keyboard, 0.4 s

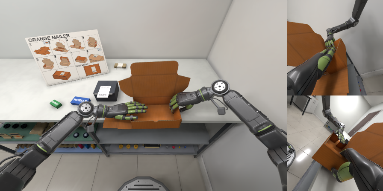R 172 500 354, -27 96 5, -96 -27 -1, 10, tips 16 39 121, 21 64 125, 4 64 126, -13 65 121, -27 66 109. L -63 531 314, 54 84 -2, -82 52 -23, 29, tips 54 -104 74, 27 -143 97, 4 -153 102, -17 -145 97, -39 -122 85. Base. Head 0 47. Camera 1337, 0 73 68, 100 0 0

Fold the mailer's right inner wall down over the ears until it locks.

R> a5 f10 l11 x10 thumb 0 -1 1 index 0 0 1 L> z2 thumb 0 0 1 B 0 0 -0.1
